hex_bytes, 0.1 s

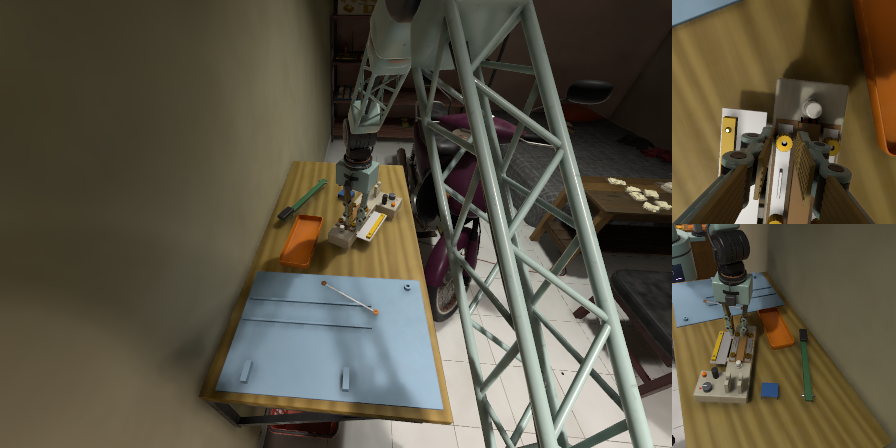R 68 665 747, 0 100 0, -85 0 53, 27. Camera 760, 0 68 74, 100 0 0

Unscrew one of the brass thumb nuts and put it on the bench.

7FD7FD8007FE802A00D90
